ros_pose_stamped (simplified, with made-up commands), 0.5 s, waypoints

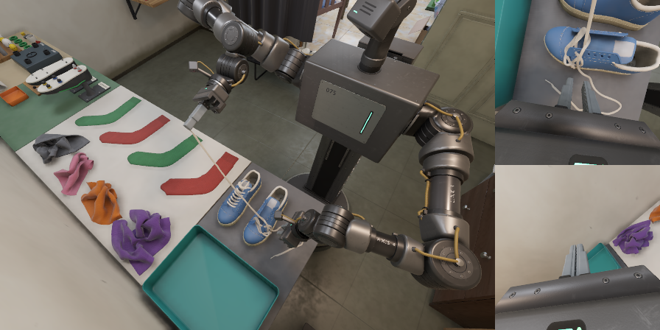R 546 -273 473, 96 8 -26, -8 -82 -56, 1. L 504 42 104, 4 -42 -91, -100 -8 0, 18. Base. Camera 767 147 920, -41 -39 -83, -65 76 -4
right_pose: {position: {x: 0.5455, y: -0.2735, z: 0.4731}, orientation: {x: -0.765, y: 0.212, z: -0.571, w: 0.211}}
right_gripper: {position: 0.0006}
left_pose: {position: {x: 0.5037, y: 0.0422, z: 0.1044}, orientation: {x: 0.717, y: -0.663, z: 0.160, w: 0.145}}
left_gripper: {position: 0.0180}
base: {forward: 0.0000, left: 0.0000, turn_left: 0.000}

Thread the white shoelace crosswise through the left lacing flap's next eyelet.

right_pose: {position: {x: 0.5455, y: -0.2736, z: 0.4731}, orientation: {x: -0.765, y: 0.211, z: -0.571, w: 0.211}}
right_gripper: {position: 0.0000}
left_pose: {position: {x: 0.5188, y: 0.0286, z: 0.0680}, orientation: {x: 0.727, y: -0.672, z: 0.107, w: 0.097}}
left_gripper: {position: 0.0210}
